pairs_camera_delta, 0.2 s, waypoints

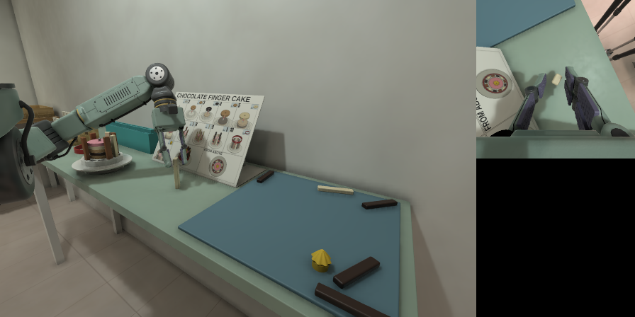R -180 3 635, 20 98 -7, -88 15 -46, 34. Base. Camera 295, 2 -95 -32

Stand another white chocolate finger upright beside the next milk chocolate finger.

position x=+2 y=-2 z=-4 rotation rx=+15.7 ry=+15.9 rz=+11.6 | base forward=+0 left=+0 turn_left=+0.0
